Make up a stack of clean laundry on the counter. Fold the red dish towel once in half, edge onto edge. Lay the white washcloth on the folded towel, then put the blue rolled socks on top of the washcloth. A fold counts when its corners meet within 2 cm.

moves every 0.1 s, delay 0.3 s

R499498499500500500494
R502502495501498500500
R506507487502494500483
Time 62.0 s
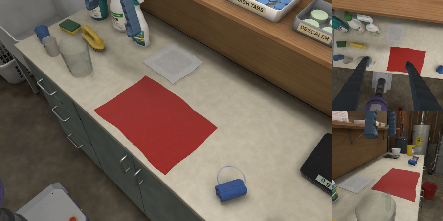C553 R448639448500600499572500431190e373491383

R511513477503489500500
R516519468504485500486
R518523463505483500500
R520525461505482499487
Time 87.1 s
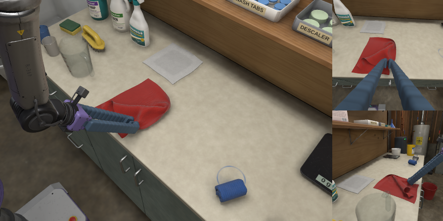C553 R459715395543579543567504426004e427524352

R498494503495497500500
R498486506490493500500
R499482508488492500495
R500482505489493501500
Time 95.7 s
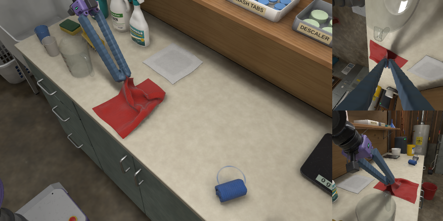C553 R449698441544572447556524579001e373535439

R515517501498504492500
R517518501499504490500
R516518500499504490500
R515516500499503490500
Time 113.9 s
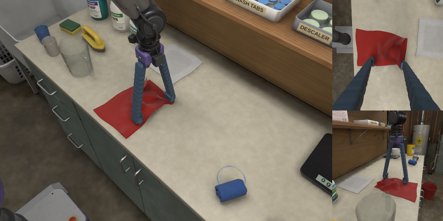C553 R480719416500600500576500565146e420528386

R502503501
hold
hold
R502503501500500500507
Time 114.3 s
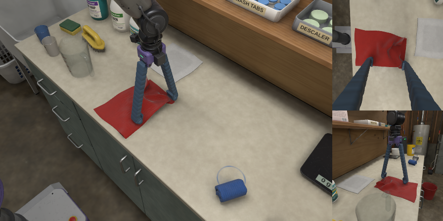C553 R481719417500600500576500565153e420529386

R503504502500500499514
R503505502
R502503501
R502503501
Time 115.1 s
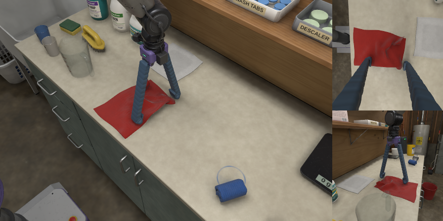C553 R482720418499600499576501565167e421531387

R501472503502509499500
R502472506502517499481
R504481511503525499500
R506491514503531500480
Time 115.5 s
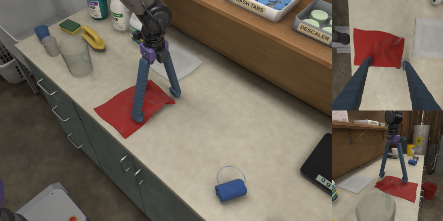C553 R483713419500600501580500560159e418527386

R506496514504534500500
R506497515504534500482
R505496514504534500500
R506496514504534500482
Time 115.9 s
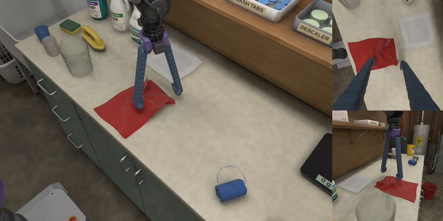C553 R485708425502600504598497520123e416524386

R506497515503534499500
R505497515503533499482
R505496514504534500500
R506496513504534500487
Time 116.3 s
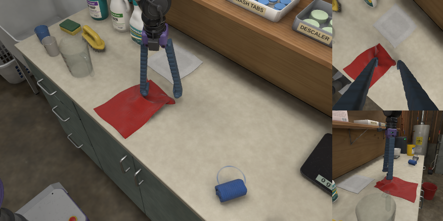C553 R488707431505600507597497475090e415525388

R505497512503530499500
R503497511503524499500
R502497506502514500500
R501498501501505500500
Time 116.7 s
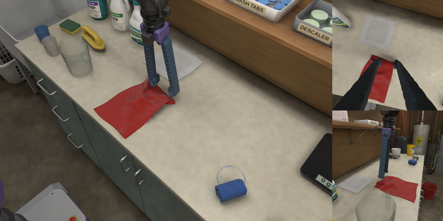C553 R490707437509599508573499431061e414525391

hold
hold
hold
hold
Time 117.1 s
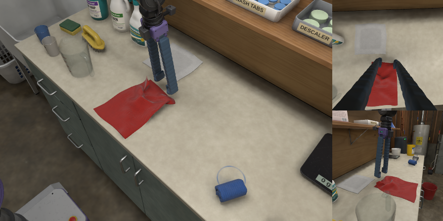C553 R491707440511599508559500420061e414525392

R500498499
hold
hold
hold
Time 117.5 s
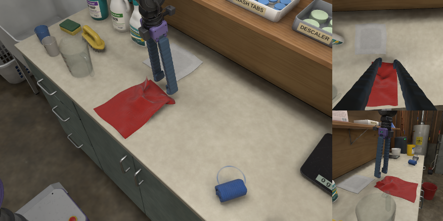C553 R491707440511599508560500420061e414525392

R499507499500501500500
R498515498499502499500
R498519499499502499500
R497517499499502499500
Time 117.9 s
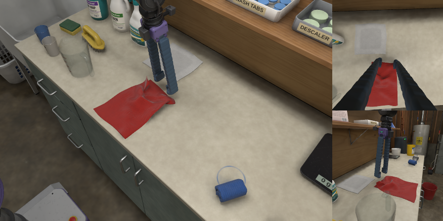C553 R491708439511599508559500419061e414526392

R498513499
R499510499
R499505499
R499501499
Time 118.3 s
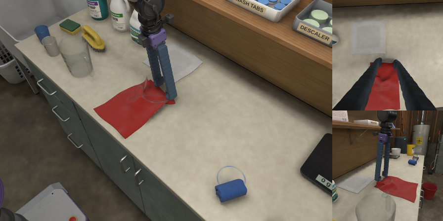C553 R491716439512599506557498418061e416530395

hold
hold
R499502499
R499503499499500499507
R501503498499499499500
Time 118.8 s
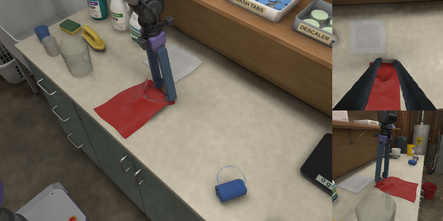C553 R490717439512599507557499418062e417531395

R502503498499498499512
R503504497500498499500
R502503497500497499507
R503504496
R503503496499498500508
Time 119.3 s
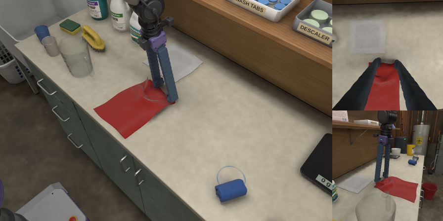C553 R491717439512599507559498419076e417531394

R503504495
R503503496499498499500
hold
hold
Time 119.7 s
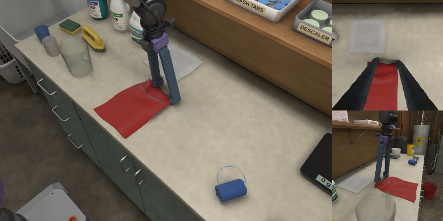C553 R493717438511599507561499421091e418532393

hold
R500494498
R499485499499500499490
R496478504500500499490
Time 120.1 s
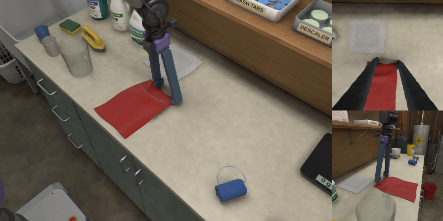C553 R493717437511599508562499422091e419532393

R493476509501500500470
R491481512501501501500
R492487513
R494493508
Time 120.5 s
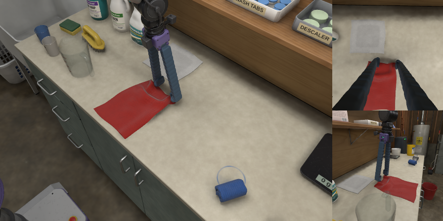C553 R492711438512599508562499422076e415527392

hold
R500498499501500501500
hold
R499498500
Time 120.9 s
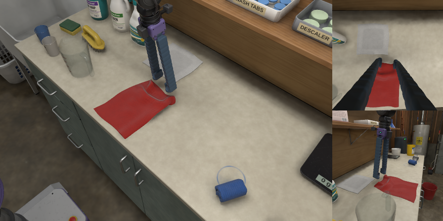C553 R489707442511599508562499421061e412525394

hold
hold
R494499498500510500503
R487500496500521500506
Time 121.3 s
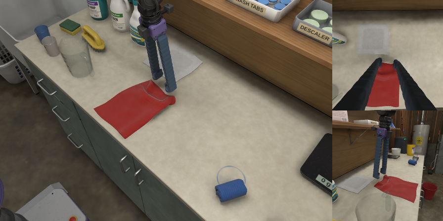C553 R490707443510599509561500421061e413525393

R483499495500526500500
R483499494500528500503
R483500494500529500500
R482500495500530500500
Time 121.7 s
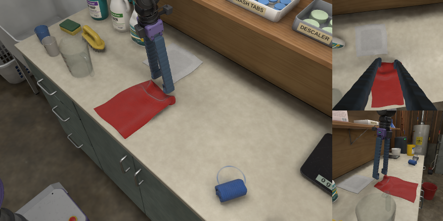C553 R485707441512599506540500408067e410523395

R482503494500530501503
R483507494500529501500
R487513496499522501500
R493517498499511500500
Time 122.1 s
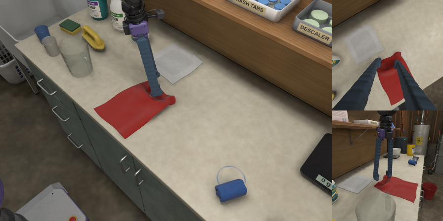C553 R479708439514599501502501400073e406521398

R498517498
R499513499
R499507500
hold
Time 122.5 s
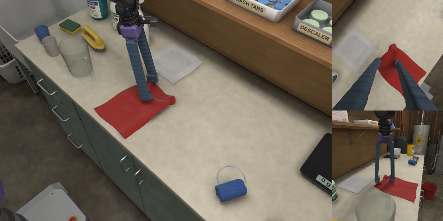C553 R474715438514599496476500403073e407525402

hold
hold
hold
hold
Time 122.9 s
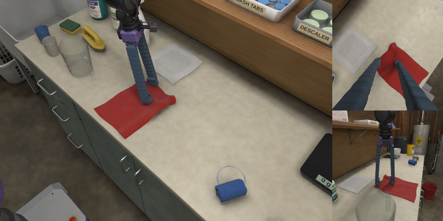C553 R474717438514599497476500403073e407526402

R500503500499500500505
R500503501
R500504502500500500508
R500504502
R500503502
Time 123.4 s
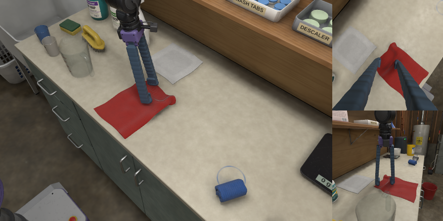C553 R475717438513599497476500403078e408526402

hold
hold
hold
R500494500499500498500
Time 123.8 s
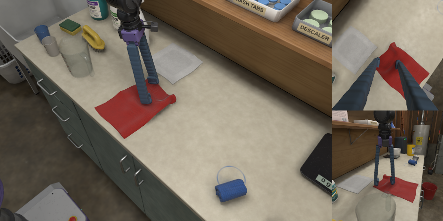C553 R475717439513599497476500403084e408527402

R500484501498499497497
R503475504498496494500
R508471507499493491492
R517476515501485488500
R525484523503477487492
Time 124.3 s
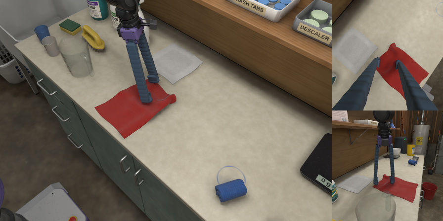C553 R475713440516599496477499403081e404523403

R528489528503473489500
R529490529503472490493
R530490529503472490500
R530490529504472490493
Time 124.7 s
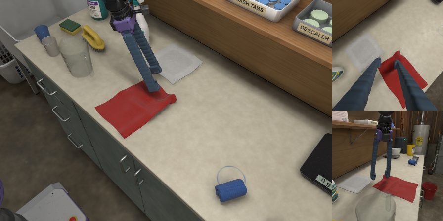C553 R484705448533594505504504400067e399518401

R531489528504472490500
R530489527504473489496
R526488523504478490500
R520490518503484492500
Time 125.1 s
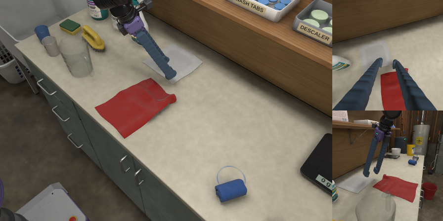C553 R496702461539589524545504411053e405520398

R512493509502491495500
R505496503
hold
hold
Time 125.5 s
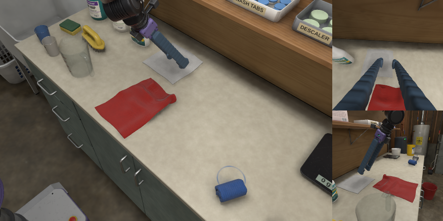C553 R505699470540583539569500428049e410523394

hold
hold
R501506502
R503515505
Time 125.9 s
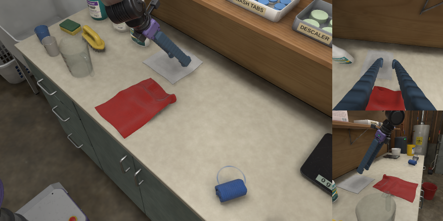C553 R505699470540582540570500429049e410523394

R505523507
R505525507
R504521504
R502517502
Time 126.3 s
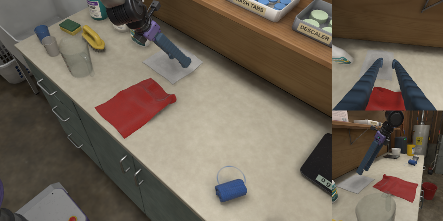C553 R507704472540582540570500429049e413528397

R500513500
R500510500
hold
hold
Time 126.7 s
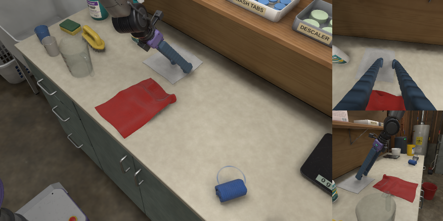C553 R508714474540582540570500429049e417535400

hold
R499501499
hold
hold
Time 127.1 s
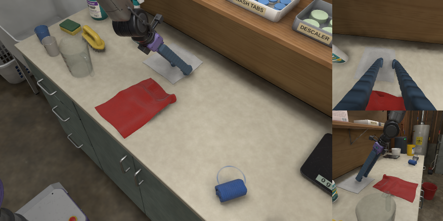C553 R508715474541582540570500429049e417536400

R499501500500500500490
R498500501500500500490
R497501502500500500490
R496501501500500500490
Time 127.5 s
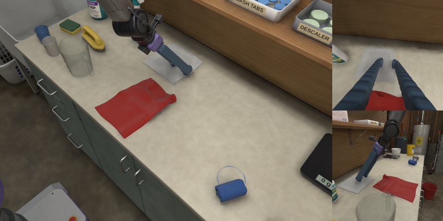C553 R508715474541582540570500429049e417536400

R496500501500500500490
R496500501500500500490
R496501501500500500490
R497501501500500500490
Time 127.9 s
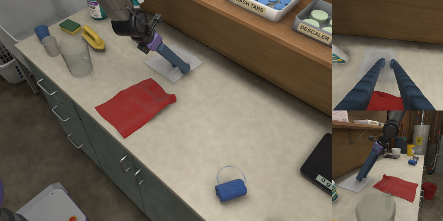C553 R507715475541582540570500429024e417536401

R498501500500500500493
R498501499500500500495
hold
hold
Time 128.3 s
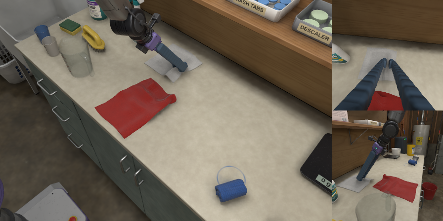C553 R506715476541582540570500429006e416536401

hold
R496492500
R493480501
R489466503500501499500
R486458503
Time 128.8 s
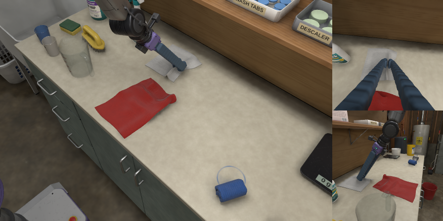C553 R506715476541582540570500429003e416535401

R485456504499500499500
R486456505499500499500
R485457504
R484456503500501499500
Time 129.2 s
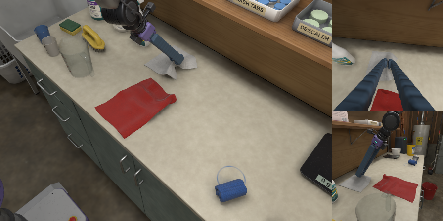C553 R501701477543581540569499428003e406523399

R482458501
R477462496
R470471485499500501500
R462482474500500502500
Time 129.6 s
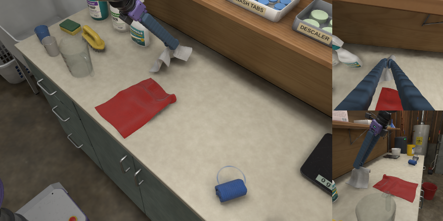C553 R495682479544580539569498427003e394510395

R459492468500500502500
R458498465500500502500
R457500464500500503500
R457500464
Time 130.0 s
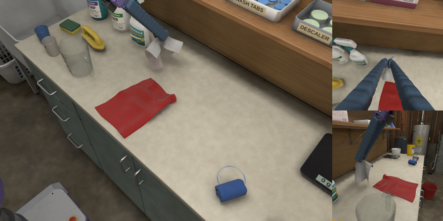C553 R480671469544581540569499427003e384498387

R458500464499500503500
R459500465
R461499466
R464499468499501501500
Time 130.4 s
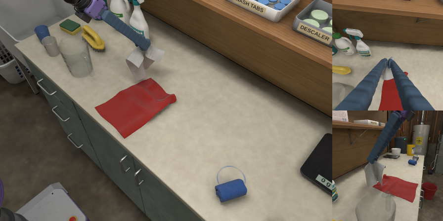C553 R465671455542581540569500427003e376490378

R472499475
R480499483499501500500
R490499491
hold
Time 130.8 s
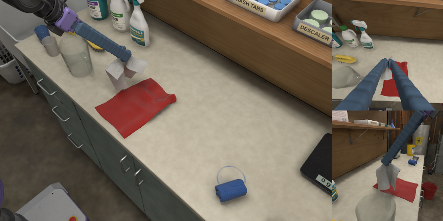C553 R448671439542581540568501427003e369485372

hold
R501499500499500501500
hold
hold
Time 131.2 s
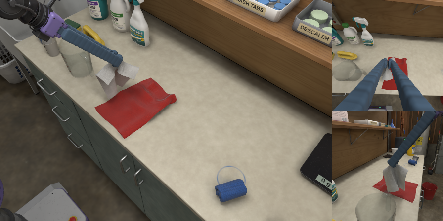C553 R445671437543582539567500426003e367484371

hold
hold
hold
hold
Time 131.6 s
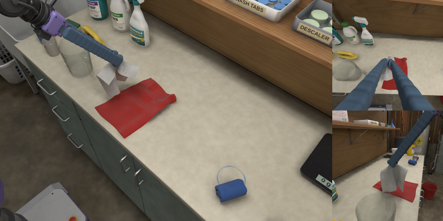C553 R446671437542582538568500426003e367484371

R499508499
R499519498
R503526496
R507527492
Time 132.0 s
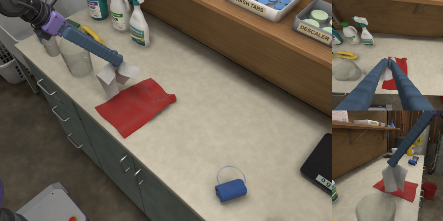C553 R445672437542582538568500426003e368485372

R509526488
R511525485
R513524483500501500500
R515523481
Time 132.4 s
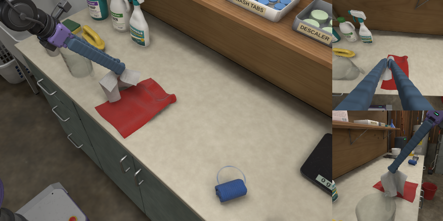C553 R447683435542582539568500426003e380492377

R517522479
R518522479
R518522479
R518521479
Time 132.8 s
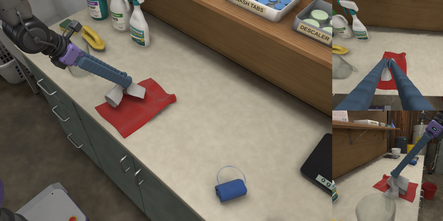C553 R455695427542582539567501426003e395501377

R518520479
R517519480
R513515484
R508509490
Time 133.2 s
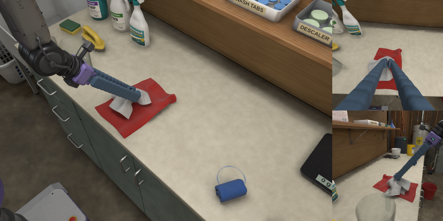C553 R463705418542582539567501426003e408510372

R503503495
hold
hold
hold
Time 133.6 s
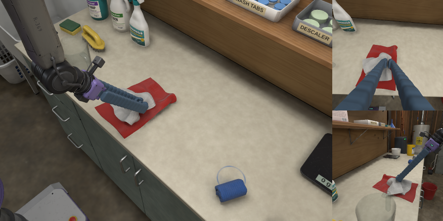C553 R467710413542582539567501426003e415515369

hold
hold
R497494501
R496489503500500500514
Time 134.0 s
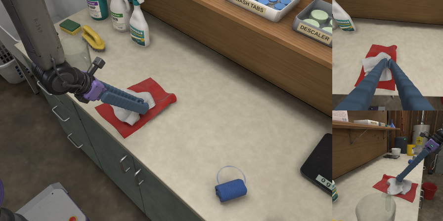C553 R467710413542582539567500426003e415515369

R496490503
R498493501499501499539
R499496500
R499496500499501499530
